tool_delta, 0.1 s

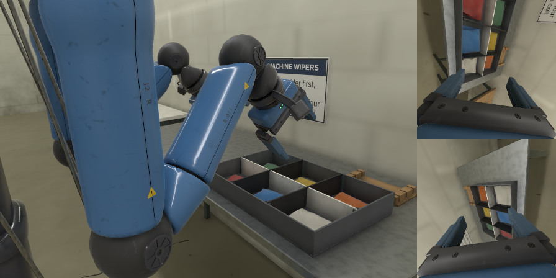R 173 180 611, 53 73 43, -63 68 -37, 94. L 58 182 802, 63 72 28, 62 -69 37, 94. Base. Camera 512, -1 29 96, 100 5 0

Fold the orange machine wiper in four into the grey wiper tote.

R500498504499500500500 L500502504501500500500 B489500500
